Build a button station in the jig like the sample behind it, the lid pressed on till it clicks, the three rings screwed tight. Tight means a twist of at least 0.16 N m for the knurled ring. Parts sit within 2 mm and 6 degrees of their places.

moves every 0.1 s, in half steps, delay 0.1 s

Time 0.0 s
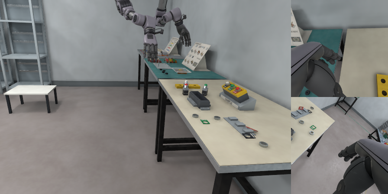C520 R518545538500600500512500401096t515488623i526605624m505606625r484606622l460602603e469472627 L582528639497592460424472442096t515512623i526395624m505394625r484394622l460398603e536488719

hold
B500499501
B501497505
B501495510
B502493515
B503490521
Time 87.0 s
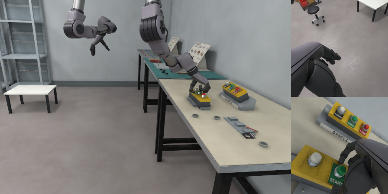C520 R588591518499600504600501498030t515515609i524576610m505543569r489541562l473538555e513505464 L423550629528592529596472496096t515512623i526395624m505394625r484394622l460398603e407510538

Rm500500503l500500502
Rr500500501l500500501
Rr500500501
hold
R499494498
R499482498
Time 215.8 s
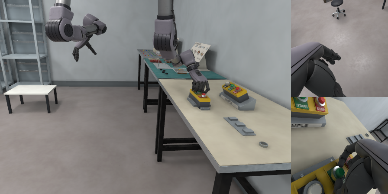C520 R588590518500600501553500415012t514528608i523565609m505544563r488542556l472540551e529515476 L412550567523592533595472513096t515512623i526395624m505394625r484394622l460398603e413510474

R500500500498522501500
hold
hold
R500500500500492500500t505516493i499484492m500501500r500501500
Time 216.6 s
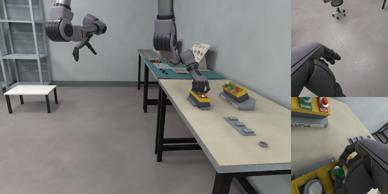C520 R588590518499600500577501436014t514526609i523567610m505544563r488542556l472540551e526516469 L412550567523592533595472513096t515512623i526395624m505394625r484394622l460398603e413510474

R503500498502382499500i500501500
R504500500502380499500t499497500i500503500
R506500501502382499500
R506500501502386499500
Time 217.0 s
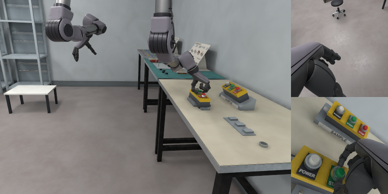C520 R589591518499600499598501518018t513523609i523569610m505544563r488542556l472540551e523515449 L412550567523592533595472513096t515512623i526395624m505394625r484394622l460398603e413510474

R504498502503394501500t501500500m500500504r500499503l500499503
R504496502504426500500t502500500m500500506r500499505l500499504
Rm500500506r500498506l500499505
R498500501503494501500m500500506r500499506l500499505
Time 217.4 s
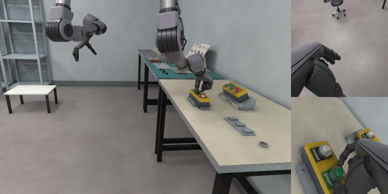C520 R590590518500600500576500565019t515523609i523570610m505543568r489540561l473539555e529513439 L412550567523592533595472513096t515512623i526395624m505394625r484394622l460398603e413510474

Rm500500505r500500505
R500500500500500500500m500500504l500499503
Rt501501500i500499500m500500503
R500500500500502500500t501504500i500495500r500500501l500500501
R500500500500504500500t500508500
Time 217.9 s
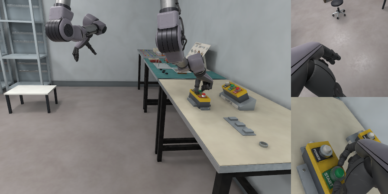C520 R589590518500600500576500565018t515523609i523569610m505543574r489540566l473537559e529513439 L412550567523592533595472513096t515512623i526395624m505394625r484394622l460398603e413510474

R500500500500512500500t500509500i500495500
R498500501500522500500t500500499i500497498
R497500499500538500500t502507496i499489494m500500497r500500498l500500498
R499502498499552498500t503515492i499482490r500500497
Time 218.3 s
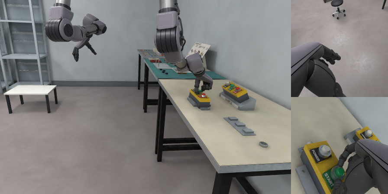C520 R589590518500600500582500558013t515527609i523567610m505543575r489540566l473538560e528513440 L412550567523592533595472513096t515512623i526395624m505394625r484394622l460398603e413510474

R497502499499556498500t503520491i498482490m500500497l500500497
R497500499500554500500t504521491i499481490m500500497r500500497
R499500498498550501500m500500497r500500497l500500498
R499500498498548501500t505519492i499482491m500500497l500500498
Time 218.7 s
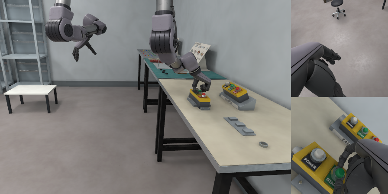C520 R589590518500600500598500517012t513527608i523565609m505543570r489540562l473538556e523516449 L412550567523592533595472513096t515512623i526395624m505394625r484394622l460398603e413510474

R497502499500548500500m500500497r500500497l500500498
R497502499500548500500t504514494i499486493m500500497l500500498
R497502499497550499500t504512495i499488494m500500497r500501497l500501498
R497502499497550499500t505515494i499486493m500500497r500501497l500501498
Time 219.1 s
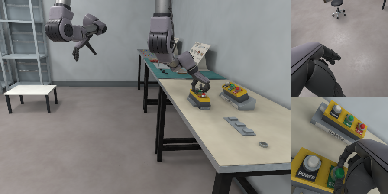C520 R589590518500600501599500486012t514527608i522565609m505543567r489540559l473538554e522516455 L412550567523592533595472513096t515512623i526395624m505394625r484394622l460398603e413510474

R497502499498548501500t505517493i499484492m500500497l500501498
R497502499500548500500t505519492i499482490m500501498r500501499l500501498
R498502501500548500500t504521491i498480489r500502499
R497502499498548501500m500501499l500501499
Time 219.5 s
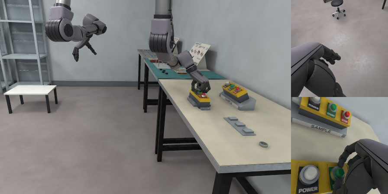C520 R588590518500600500587500451012t514527608i522565609m505544563r488541556l473539552e523517464 L412550567523592533595472513096t515512623i526395624m505394625r484394622l460398603e413510474

R497502499498550501500
R500500500500498500500t507521490
hold
hold
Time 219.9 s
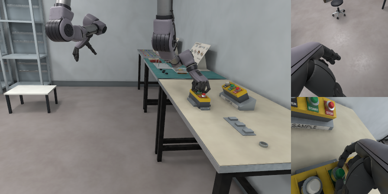C520 R588590518500600500577500437012t513527608i522564610m505545562r488543556l472540551e525516469 L412550567523592533595472513096t515512623i526395624m505394625r484394622l460398603e413510474

hold
hold
R497500499500512500500t505520491i498481489
R497502499500524500500t505515493i499485492m500501499r500500499l500501499
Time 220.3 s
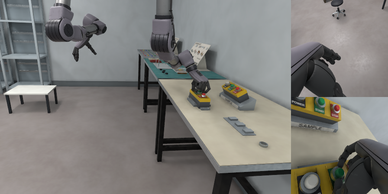C520 R588590518500600500578500437012t514527608i522564610m505545562r488543556l472540551e525516469 L412550567523592533595472513096t515512623i526395624m505394625r484394622l460398603e413510474

R498502501500534500500t505510496i499490495r500501499
R496502500500538500500t506513495i499488494
R500500500500492500500t507514494i499487493
Rm500500501r500499501
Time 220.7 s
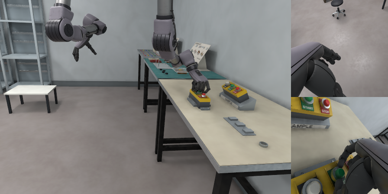C520 R588590518501600501563500422013t513527608i522565610m505546562r488544555l472541550e527516474 L412550567523592533595472513096t515512623i526395624m505394625r484394622l460398603e413510474

Rl500500501
hold
hold
Rt504516494i499484492
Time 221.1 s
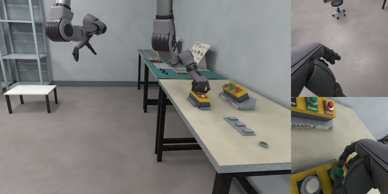C520 R588590518500600501570500429013t515527608i522565610m505546562r488543556l472541551e526516471 L412550567523592533595472513096t515512623i526395624m505394625r484394622l460398603e413510474

Rt504518492i499483490
Rt504520491i498481489
Rt504521490i498480488
R500500500t504517493i499484491
R500500500500502500500t504512495i499488494m500500499r500501499l500500499
R500500500500512500500t503509496i499490495
R498500501500522500500t503511496i499489495
R498502501498528501500t504513495i499487494m500499500
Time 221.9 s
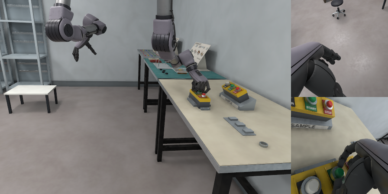C520 R588590518500600501568500426013t515527608i522564610m505546562r488544555l472541550e527516472 L412550567523592533595472513096t515512623i526395624m505394625r484394622l460398603e413510474

R497502499498528501500t505515494i499485492r500499501l500500501
R499500498500490500500t507516493m500500501
R499500498i499484491
hold
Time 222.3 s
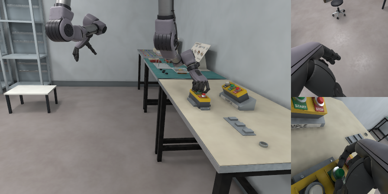C520 R588590518500600500564500423013t515527608i522565610m505545562r488543556l472541551e527516473 L412550567523592533595472513096t515512623i526395624m505394625r484394622l460398603e413510474

hold
hold
Rt505519492i499482489
Rt505521491i499480488
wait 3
R500500500500504500500
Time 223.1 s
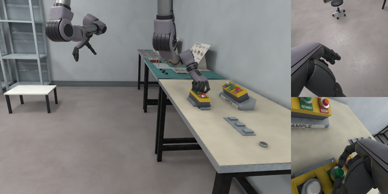C520 R588590518500600501564500423013t515527608i522565610m505545563r488543556l472541551e527516473 L412550567523592533595472513096t515512623i526395624m505394625r484394622l460398603e413510474

R498500501500508500500
R498500501500512500500
R498500501500512500500
hold
